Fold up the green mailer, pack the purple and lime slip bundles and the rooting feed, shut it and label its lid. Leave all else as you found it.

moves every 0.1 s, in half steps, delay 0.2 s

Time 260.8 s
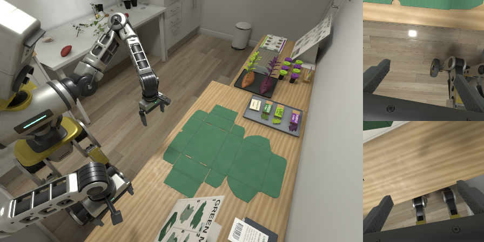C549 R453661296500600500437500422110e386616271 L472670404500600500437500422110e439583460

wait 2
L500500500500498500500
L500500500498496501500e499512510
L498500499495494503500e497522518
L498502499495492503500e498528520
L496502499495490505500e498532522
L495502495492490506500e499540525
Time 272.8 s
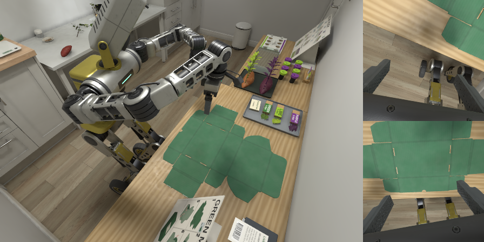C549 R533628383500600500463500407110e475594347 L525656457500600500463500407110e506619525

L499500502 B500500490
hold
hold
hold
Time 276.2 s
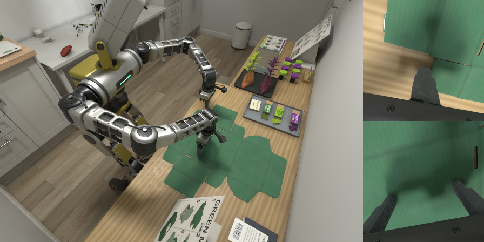C549 R534695378500600500449500414100e475628340 L543690444505600498450500414000e515630513

L500532500
L501528498
L495518488
L491506481
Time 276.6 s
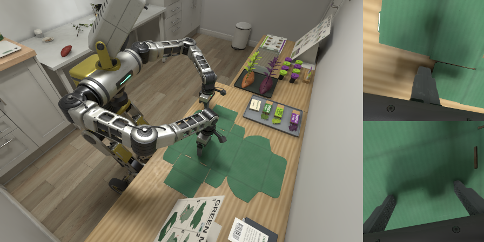C549 R534695378500600500449500414100e475628340 L543696444505600498450500414000e515633512

L491496481
L495486488498502501500
L490466483
L488450476
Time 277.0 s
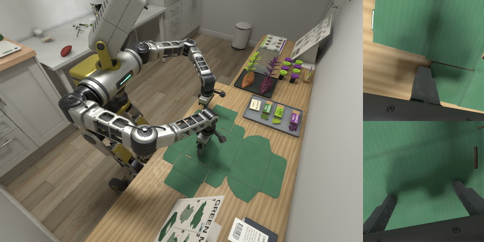C549 R534695378500600500449500414100e475628340 L542695442505600499450501414000e516633511

L480446461
L473448449
L466462438e522484460
L461482431
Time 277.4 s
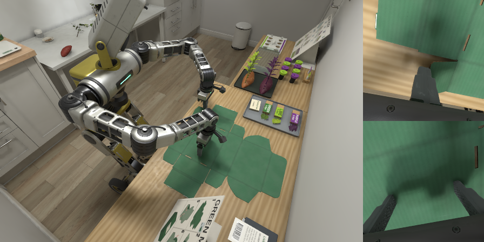C549 R534695378501600500449500414100e475628340 L538682436506600498450501414000e519629507

L463500433491500508500
L466518438482502512500
L474540451475502514500
L481554463475502516500
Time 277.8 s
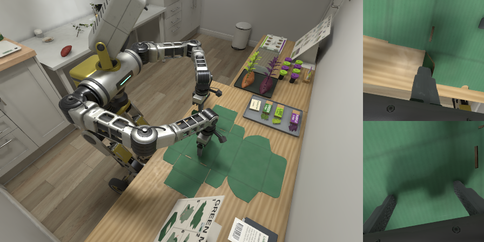C549 R534695378500600500449500414100e475628340 L529683421500599489449490415000e522630498

L490560478485500510500
L493554488
L498534493
L502506501
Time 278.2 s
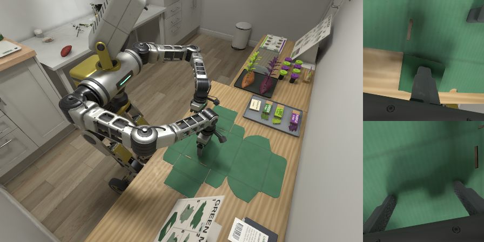C549 R534695378500600500449500414100e475628340 L526694416494598480450480416000e521637499

L511470513501500498500
L519432528503500497500
L525414536505500495500
L533418538505500495500e496456522
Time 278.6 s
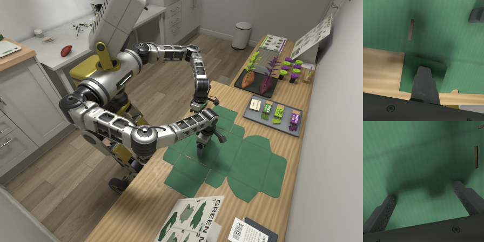C549 R534695378500600500449500414100e475628340 L529684420496598481449482416000e521634501

L556444537505500495500e497462518
Re501506502 L582474534505500495500
L595494525505498497500
L600504514505498495500
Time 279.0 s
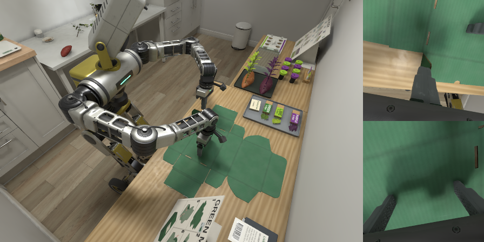C549 R534695378500600500449500414100e475627340 L540674428499599484449486415000e520627505

L598516499505500495500
L599522482505500495500
L596528471505500495500
L593530464506500493500
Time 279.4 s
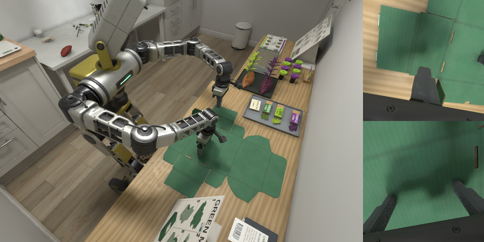C549 R534695378500600500449500414100e475627340 L564676427502599488449491414000e523627496

L592530462504500493500
L588534461504500493500
L571554468506500493500
L550572479506498493500
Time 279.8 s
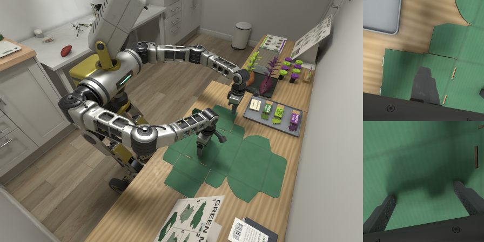C549 R534695378500600500449500414100e475627340 L583683420506600492449496414000e527628476

L526570489504498493500
L510554494
L503532497
hold
